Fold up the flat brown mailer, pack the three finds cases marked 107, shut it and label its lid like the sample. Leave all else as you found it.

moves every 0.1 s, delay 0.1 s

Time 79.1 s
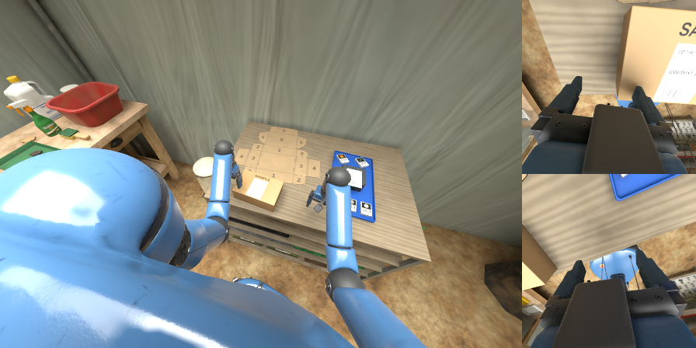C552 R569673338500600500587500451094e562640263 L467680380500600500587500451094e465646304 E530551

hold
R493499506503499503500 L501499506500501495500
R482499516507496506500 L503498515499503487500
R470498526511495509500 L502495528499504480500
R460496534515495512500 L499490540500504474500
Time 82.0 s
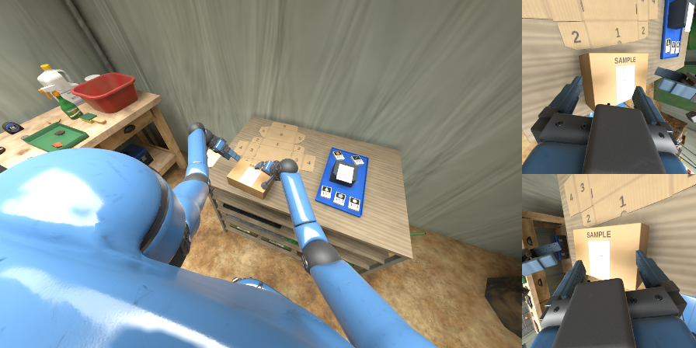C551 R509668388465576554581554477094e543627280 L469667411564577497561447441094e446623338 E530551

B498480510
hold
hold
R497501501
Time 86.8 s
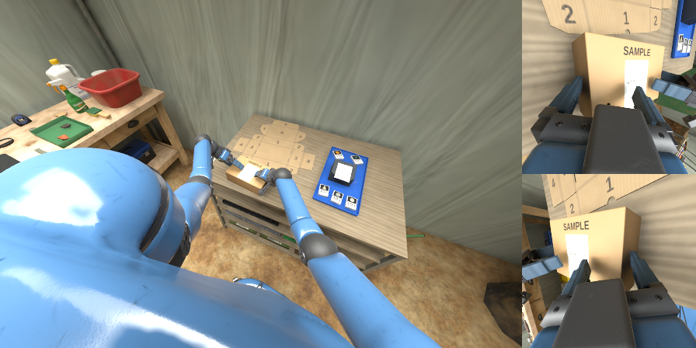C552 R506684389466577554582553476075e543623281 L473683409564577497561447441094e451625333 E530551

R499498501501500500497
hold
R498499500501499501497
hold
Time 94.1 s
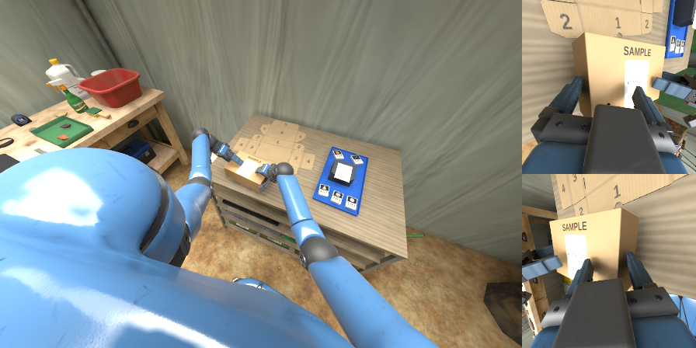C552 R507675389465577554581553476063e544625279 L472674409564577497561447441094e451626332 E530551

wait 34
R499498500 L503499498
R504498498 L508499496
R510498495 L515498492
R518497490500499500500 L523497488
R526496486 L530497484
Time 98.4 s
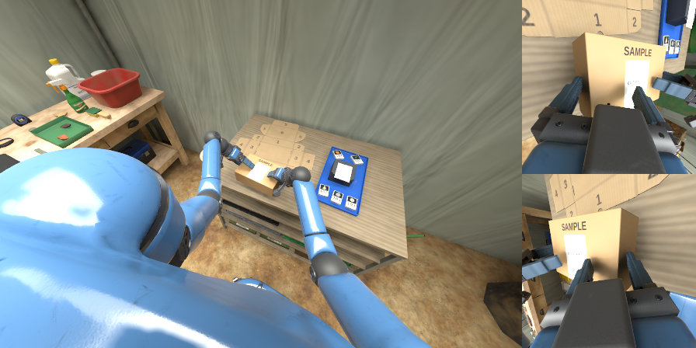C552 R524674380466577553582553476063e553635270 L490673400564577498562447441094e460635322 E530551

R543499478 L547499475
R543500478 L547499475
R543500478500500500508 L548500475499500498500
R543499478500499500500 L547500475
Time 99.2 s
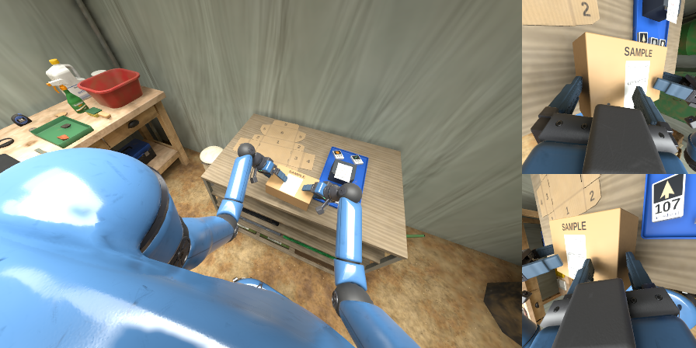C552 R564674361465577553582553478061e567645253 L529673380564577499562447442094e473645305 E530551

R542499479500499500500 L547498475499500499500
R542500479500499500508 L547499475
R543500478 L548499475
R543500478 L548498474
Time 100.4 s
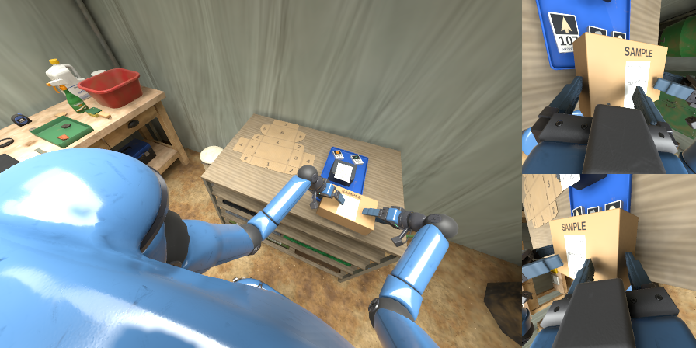C552 R621673332464577552582553479060e589643245 L586673351563577500564448443094e494644296 E530551

R542500478 L547498474499500498500
R542500479 L547498475
R543499479 L548497475
R542500478500499501500 L547498475
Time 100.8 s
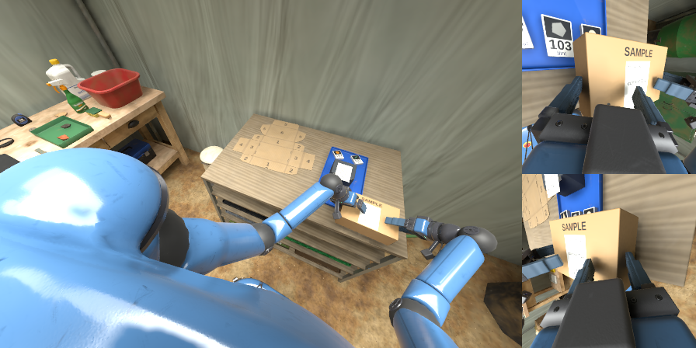C552 R643674321464577552582553479060e600638245 L608673340564577500564447444094e505639295 E530551

R538503480 L543501476
R534506482 L539503479
R527508486 L533505482500500499500
R521509489 L526506485
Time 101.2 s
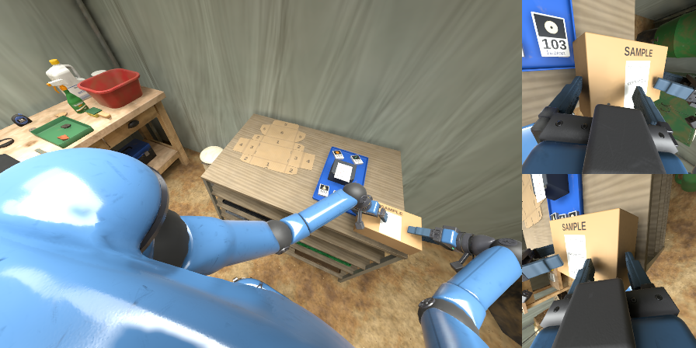C552 R662675312463577552582553480059e612629244 L626675331564577500564447444094e517631295 E530551

R514507492 L519505488
R509505495 L514503492
R504503498 L510501495
R501503499 L507500496
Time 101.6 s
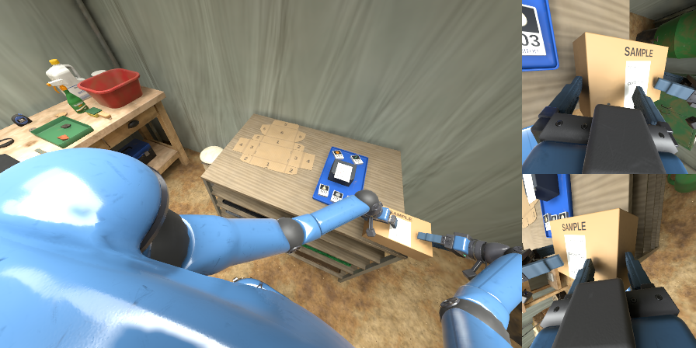C552 R669678308463577552582553480059e619623244 L634678327563577501564448444094e524626294 E530551

R499507500501499501508 L505504496
R498512500 L503509497
R497512501 L503510498
R497510501 L503508498
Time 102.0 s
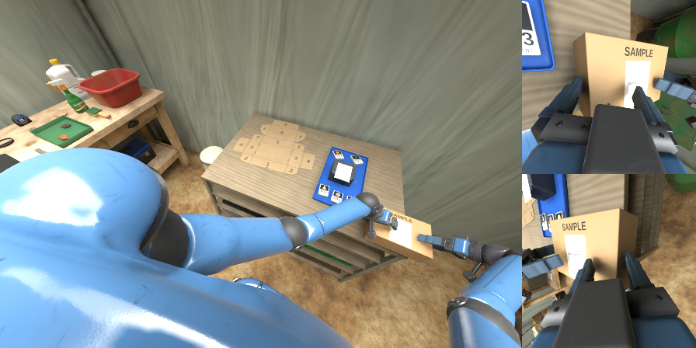C552 R671681308463577552582553480059e621621244 L636681326563577501564448444094e526624294 E530551

R497507501 L502505498
R496506501 L502503497
hold
hold
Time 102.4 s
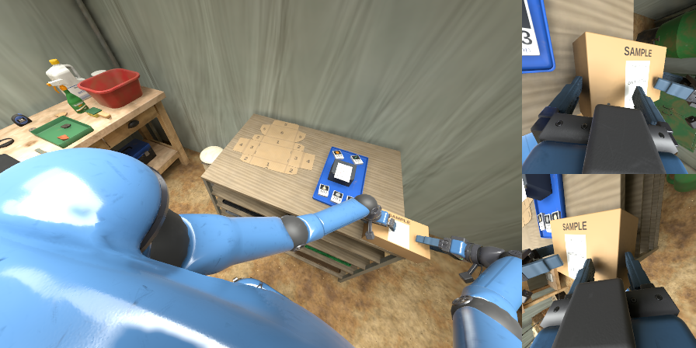C552 R672684308463577552582553480059e623619245 L636684326563577501564448444094e527623295 E530551

hold
L502501498
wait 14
R496502502500499500536
hold
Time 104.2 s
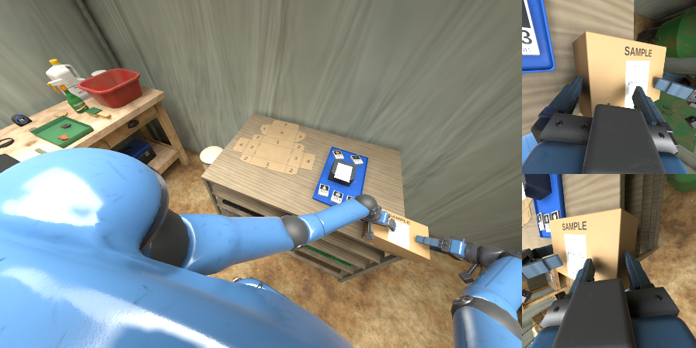C552 R672684308463577552582553480058e623619245 L636684326563577501564448444094e527623295 E530551

hold
hold
hold
hold
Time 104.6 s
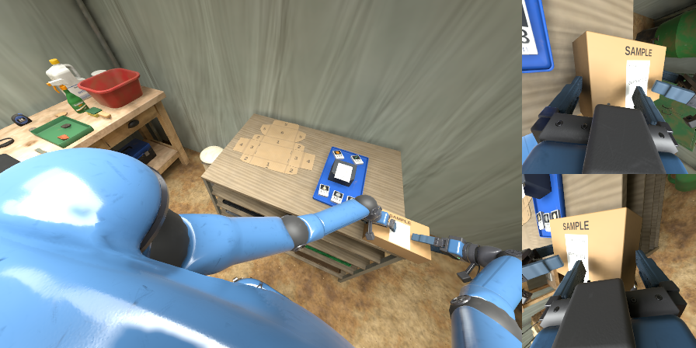C552 R671685308463577552582553481094e622620245 L636684325564577500564447444094e527623294 E530551

R501495498 L498496500
R506484494 L492485501
R508473489 L487472500
R504462487 L485462497
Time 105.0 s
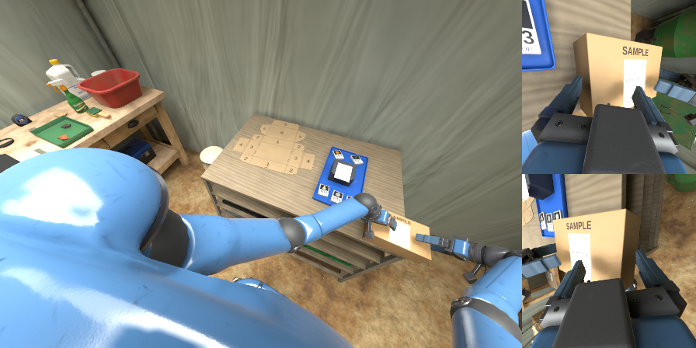C552 R672680306463577552582553481094e622620244 L634679326564577500564447444094e524626294 E530551

R500463487 L488463496
R500479493 L494479497
R500495499
hold
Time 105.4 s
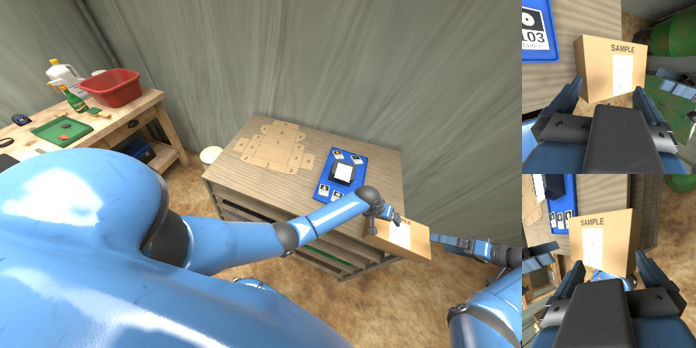C552 R673668302463577552583553481094e622623241 L630667325564576500563447444094e520631293 E530551

hold
hold
R499499499
R498499499 L498499499
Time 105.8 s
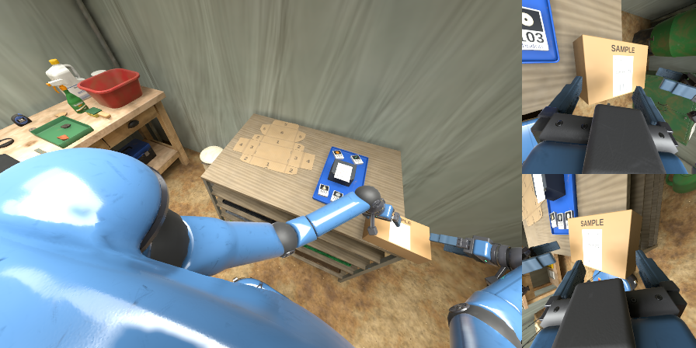C552 R673669302462577552582553481094e621623241 L630668324564577500563447444094e520630292 E530551

hold
hold
hold
R495497512497500499460 L494501512501499502460
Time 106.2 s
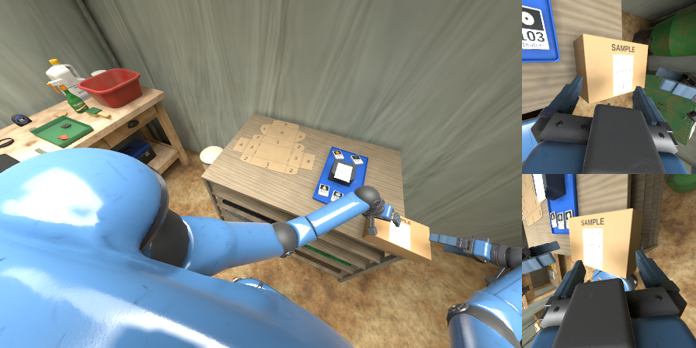C552 R673669302463577552582553481094e621623241 L630668324564577500563447444094e519631292 E530551

R490495525494501496460 L487501525503498504460
R484495536489503493460 L481502536504498505460
R480497542486506490500 L476503543504497506500
R480498545486508486460 L473503545504497507500
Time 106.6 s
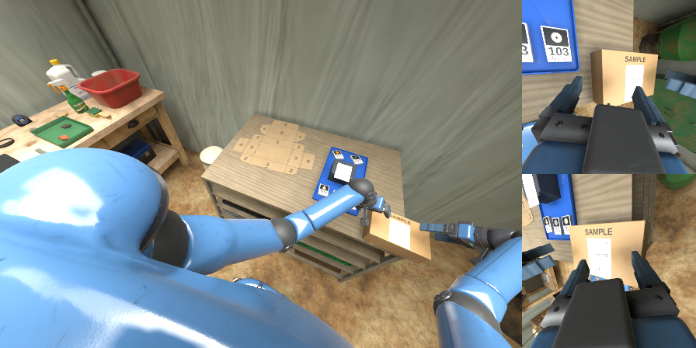C552 R668667315470585543585544472072e617624247 L624669337559580505568453444086e519630296 E530551

R481500545488509484460 L471502543504497508460
R482501546493508483460 L470501542504496508460
R483501547497505483460 L469501541504496508460
R482502547501502484460 L468502539504497508464
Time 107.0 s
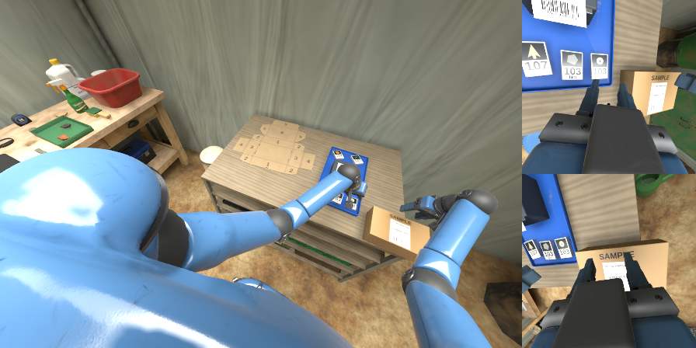C552 R659668335497595532588517456048e606626260 L611670356549586513576465445029e517628302 E530551

R481502547503500486460 L467501538503497508500
R483502540504498489500 L465500537503496508500
R486501530504498492500 L464500536502496508500
R492501515503499496500 L462500534502497508500
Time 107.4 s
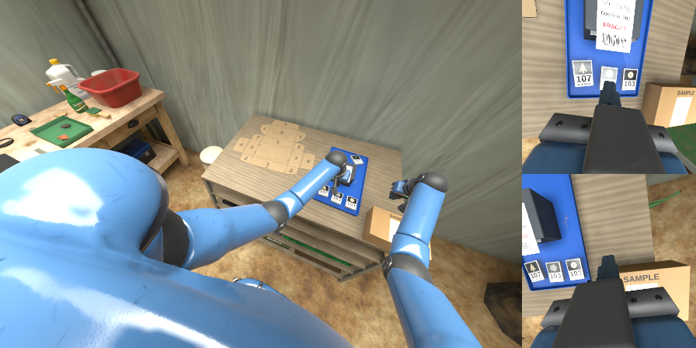C552 R652668354516592535590501457000e597625268 L595670373537591519582477448000e514627309 E530551

R498500504 L461499532502496508500
L460499531501496509500
L459499530501496509500
L458498529500496508500
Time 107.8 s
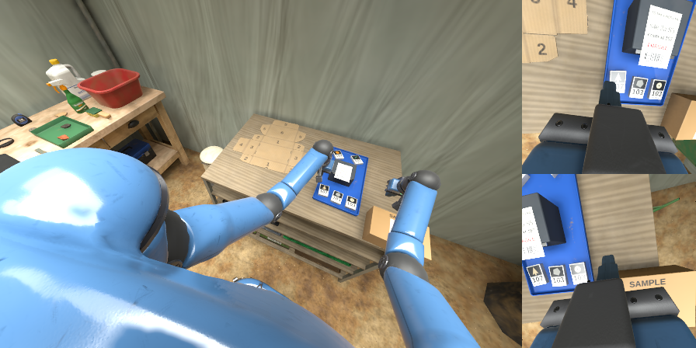C552 R650669357517591537590500457000e595625269 L578670388524594522587489452000e510625316 E530551

L459497527500496508500
L464497522500497507500
L472499515500497505500
L485499507500498503500
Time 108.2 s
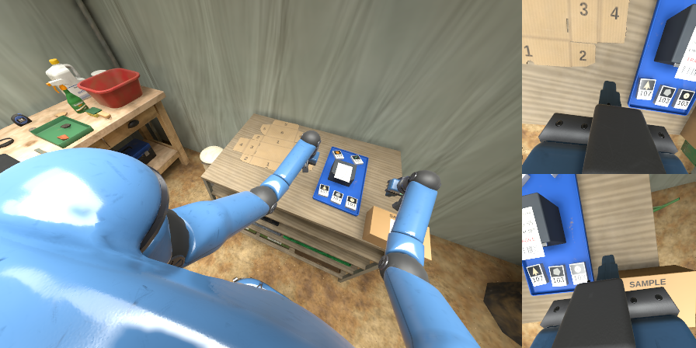C552 R650669356517591537591500457000e596625269 L561669398513596523590498457000e506624321 E530551

L495499502
hold
hold
hold
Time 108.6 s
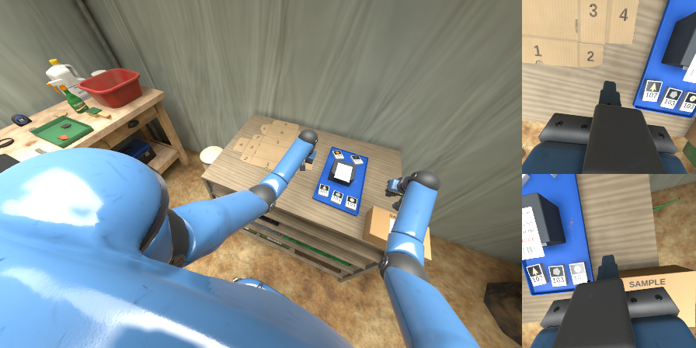C552 R650669356517591537591500457000e595625269 L558669400511597523591500458000e504623322 E530551

hold
B501501500
B503505501
B507512501
B511518502
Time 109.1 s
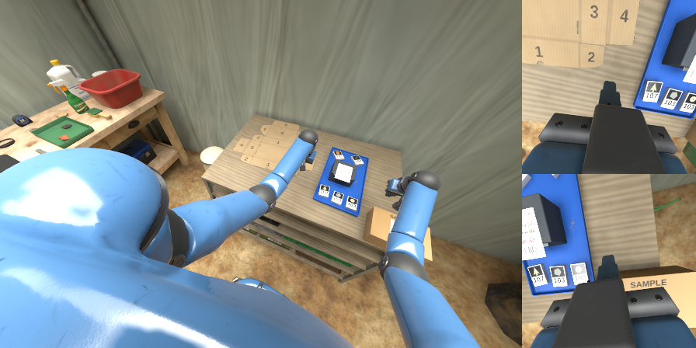C551 R650669357517591537591500457000e595625269 L558669400511597524591500458000e504623322 E530551

B514524503
B517529505
B520534505
L499500500 B523538505
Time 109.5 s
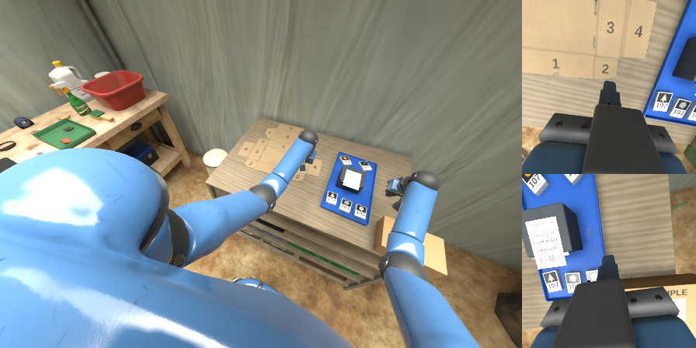C552 R650669356517591537591500458000e596625267 L558669400511597524591500458000e506623320 E530551

B525542505
B527545506
B528547507
B529549507
